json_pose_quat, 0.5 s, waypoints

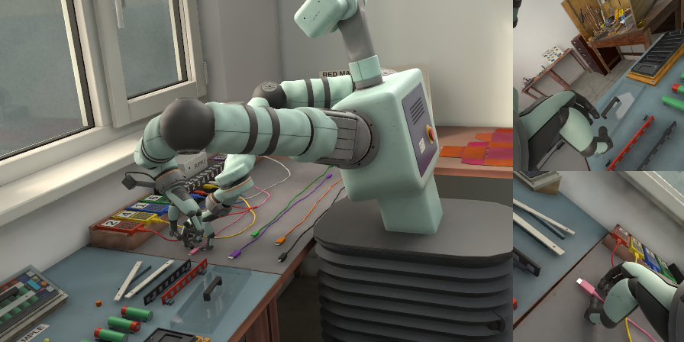R 459 208 -3, 0 18 -98, 100 -3 -1, 9, tips 14 24 90, 15 55 91, 5 36 62. L 378 368 102, 3 17 -99, 99 -17 0, 9, tips 14 -24 90, 14 -55 92, 5 -36 63. Base. Camera -235 1235 573, 43 -85 -30, -90 -43 -8
{"right": {"position": [0.459, 0.208, -0.003], "rotation": [0.064, -0.714, -0.694, -0.062], "gripper": 0.009, "thumb": [0.014, 0.024, 0.090], "index": [0.015, 0.055, 0.091], "middle": [0.005, 0.036, 0.062]}, "left": {"position": [0.378, 0.368, 0.102], "rotation": [0.054, -0.762, -0.642, -0.064], "gripper": 0.009, "thumb": [0.014, -0.024, 0.090], "index": [0.014, -0.055, 0.092], "middle": [0.005, -0.036, 0.063]}, "base": [0.000, 0.000, 0.000]}

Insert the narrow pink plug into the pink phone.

{"right": {"position": [0.459, 0.208, -0.006], "rotation": [0.064, -0.715, -0.693, -0.062], "gripper": 0.000, "thumb": [0.017, 0.043, 0.081], "index": [0.018, 0.038, 0.082], "middle": [0.005, 0.036, 0.059]}}
